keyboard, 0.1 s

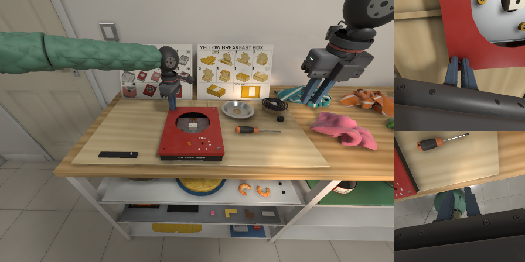R 308 213 377, 0 99 14, 100 0 -2, 21. L -111 393 620, 0 100 0, -31 0 -95, 8. Base. Camera 477, 0 66 75, 100 0 0

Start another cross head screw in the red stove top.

L> e12 x1
